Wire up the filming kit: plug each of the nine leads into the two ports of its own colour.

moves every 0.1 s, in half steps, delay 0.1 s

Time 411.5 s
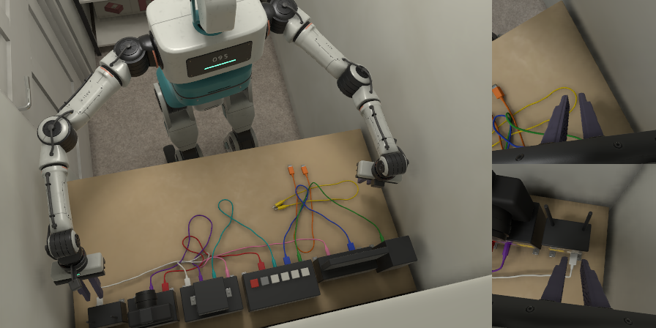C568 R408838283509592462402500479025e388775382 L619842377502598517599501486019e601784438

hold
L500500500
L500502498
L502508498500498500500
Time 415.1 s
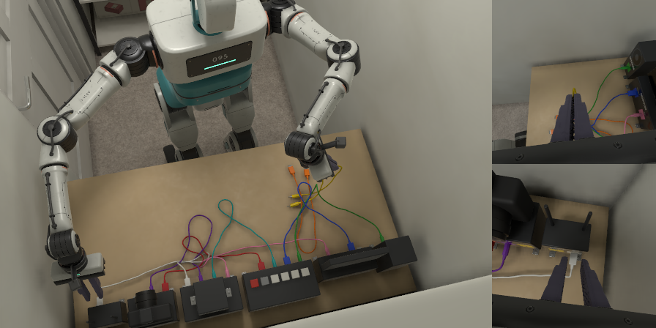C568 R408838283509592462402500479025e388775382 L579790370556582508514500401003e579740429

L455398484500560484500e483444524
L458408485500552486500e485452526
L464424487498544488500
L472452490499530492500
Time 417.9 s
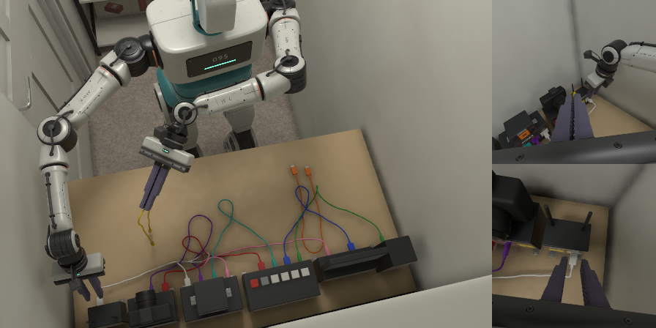C568 R408838283509592462402500479025e388775382 L450778332463543418409500541003e544747417

hold
L500500500
hold
hold
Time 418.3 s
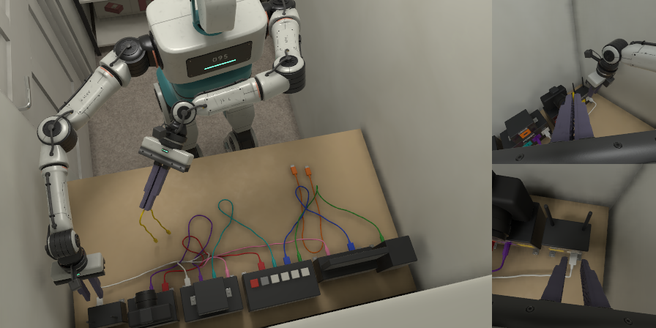C568 R408838283509592462402500479025e388775382 L450778332464543418409501541003e544747417

hold
hold
hold
hold
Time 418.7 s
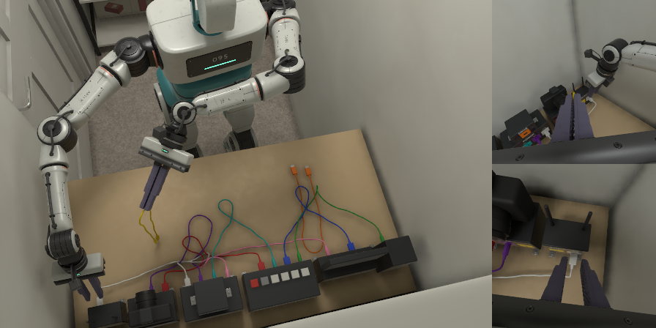C568 R408838283509592462402500479025e388775382 L450778332464544418409501541003e544747417

hold
hold
hold
hold
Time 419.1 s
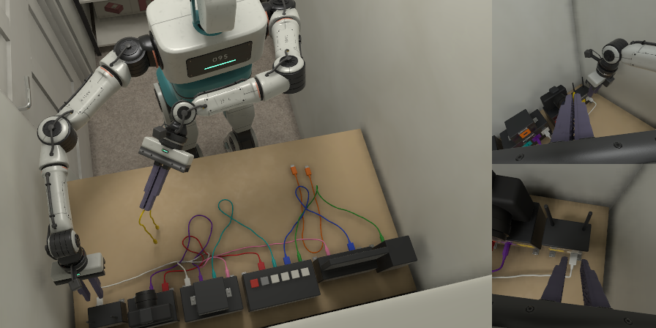C568 R408838283509592462402500479025e388775382 L450778332464544418409501541003e544747417

hold
hold
hold
hold
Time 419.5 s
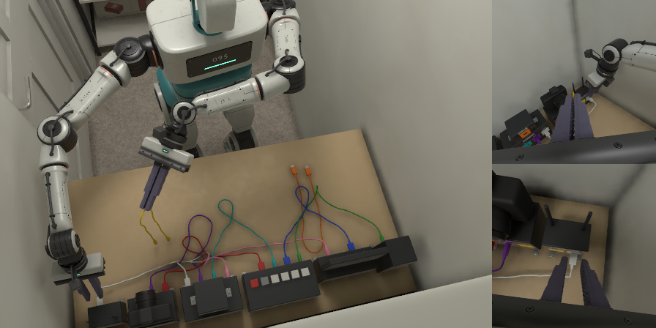C568 R408838283509592462402500479025e388775382 L450778332464544418409501541003e544747417

hold
hold
hold
hold
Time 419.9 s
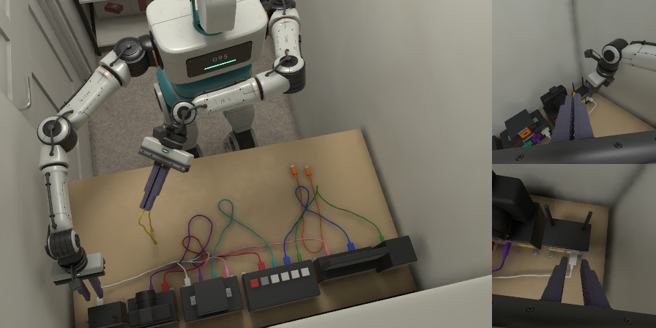C568 R408838283509592462402500479025e388775382 L450778332464544418409501541003e544747417

hold
hold
hold
hold
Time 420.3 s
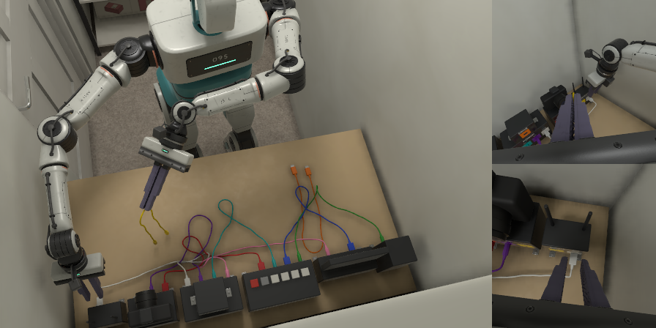C568 R408838283509592462402500479025e388775382 L450778332464544418409501541003e544747417

hold
hold
hold
hold
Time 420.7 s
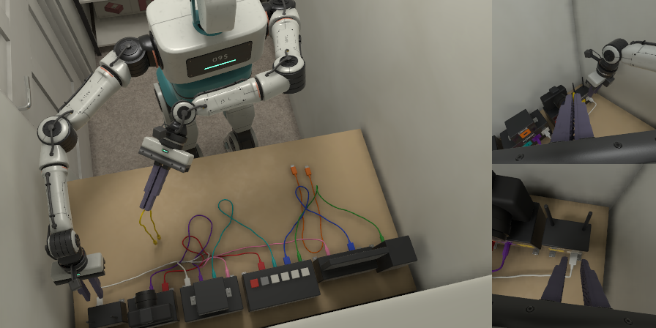C568 R408838283509592462402500479025e388775382 L450778332464544418409501541003e544747417

hold
hold
hold
hold
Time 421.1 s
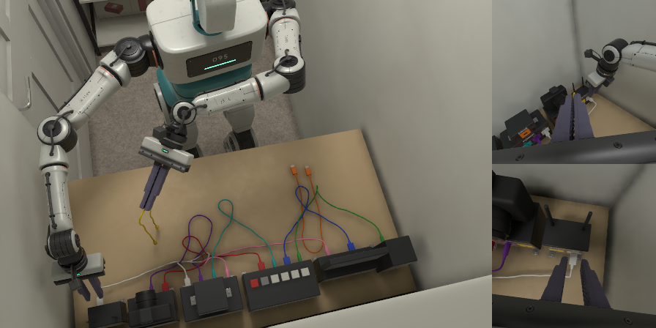C568 R408838283509592462402500479025e388775382 L450778332464544418409501541003e544747417

hold
hold
hold
hold
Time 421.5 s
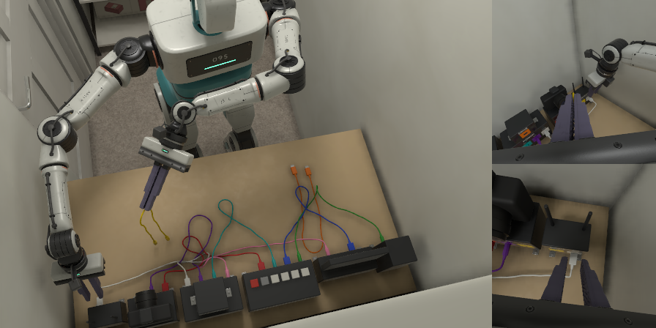C568 R408838283509592462402500479025e388775382 L450778332464544418409501541003e544747417

hold
hold
hold
hold
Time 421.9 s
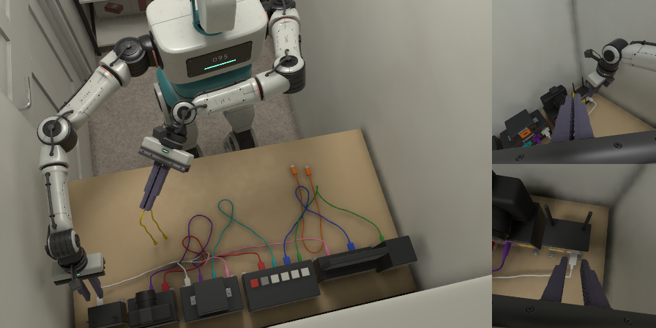C568 R408838283509592462402500479025e388775382 L450778332464544418409501541003e544747417

hold
hold
hold
hold
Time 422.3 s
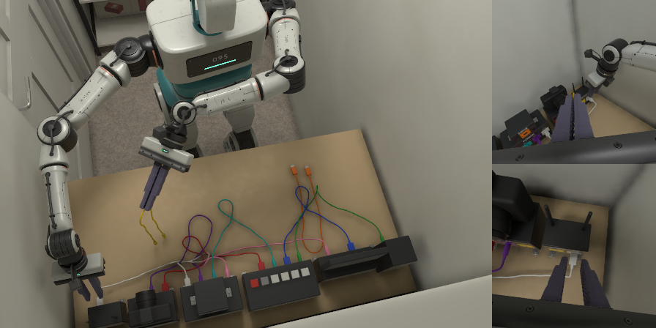C568 R408838283509592462402500479025e388775382 L450778332464544418409501541003e544747417

hold
hold
hold
hold
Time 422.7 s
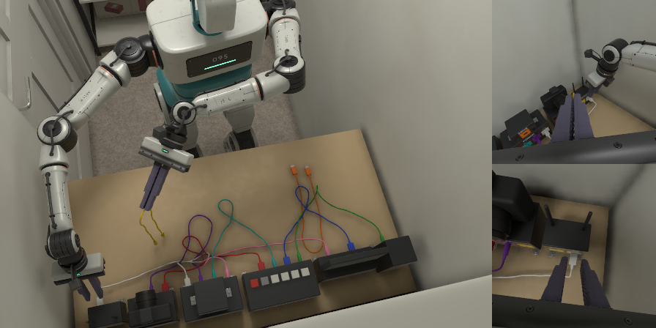C568 R408838283509592462402500479025e388775382 L450778332464544418409501541003e544747417

hold
hold
hold
hold
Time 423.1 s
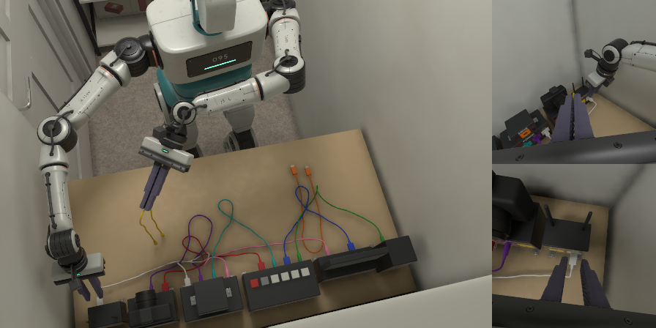C568 R408838283509592462402500479025e388775382 L450778332464544418409501541003e544747417

hold
hold
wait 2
L502504502500498500500
L509510507502494500500
